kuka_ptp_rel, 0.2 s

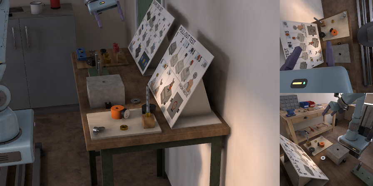R joints -21 5 -3 96 -72 100 -91, 476 6 349, 18 -63 -75, -97 0 -23, 72. Torso joints 457. Camera 308 -1646 801, 16 90 -40, 98 -19 -2

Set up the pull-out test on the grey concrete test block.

PTP_REL {A1 1.52, A2 0.01, A3 -0.43, A4 3.34, A5 1.38, A6 -7.13, A7 0.98}
GRIP(67.0)
